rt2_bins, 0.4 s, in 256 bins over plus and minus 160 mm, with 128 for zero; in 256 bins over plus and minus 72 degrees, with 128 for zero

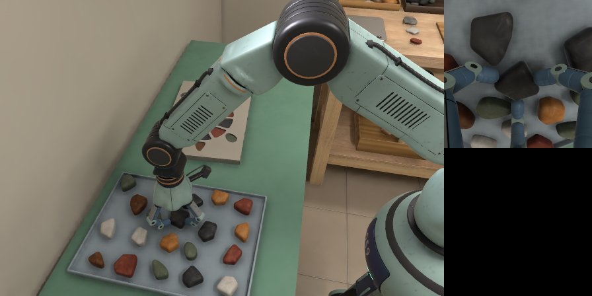R 558 -47 15, 0 0 -100, -19 98 0, 44, tips 0 -34 135, 26 14 133, -23 13 133. Base. Camera 382 474 765, 9 -72 -69, -99 -11 -1

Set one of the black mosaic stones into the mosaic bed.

0 128 128 139 128 128 128 211 128 135 125 120 123 124 135 124 123 128 128 128
